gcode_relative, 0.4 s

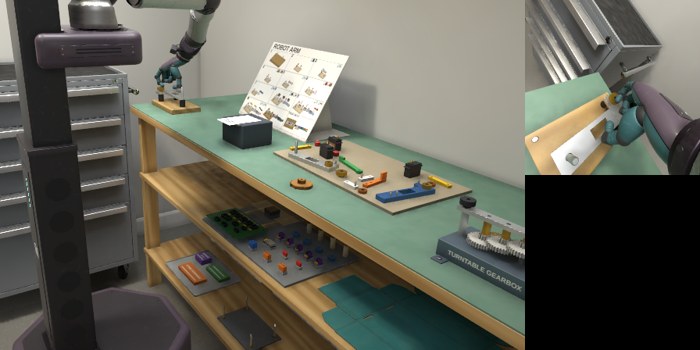R 447 466 920, -1 1 -100, -51 86 2, 25, tips 17 21 107, 16 79 108, 6 44 74, -10 40 66, -22 39 60. Base. Camera -313 -1316 1301, 53 77 -36, 83 -55 4

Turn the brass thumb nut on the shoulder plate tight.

G91 G1 X-13.2 Y20.0 Z0.0 A0.0 B0.0 C0.0 S21.8
M100 (index) 0.5 -4.0 -0.7
